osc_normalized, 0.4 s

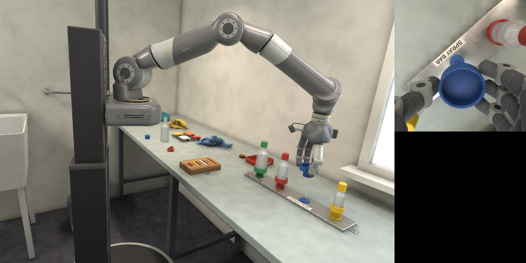R 692 -297 157, 2 5 -100, 46 89 5, 60, tips 0 -40 176, 30 34 178, 0 43 179, -30 34 177. Base. Camera 22 -997 482, 29 92 -25, 96 -28 7

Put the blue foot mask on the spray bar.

[0.027, -0.036, -0.387, 0.000, -0.001, -0.022, 0.40, 0.000, 0.006, 0.000, 0.000, -0.008, 0.000, 0.000, 0.000, 0.000, 0.000, 0.000, 0.000, 0.000, 0.000, 0.000]
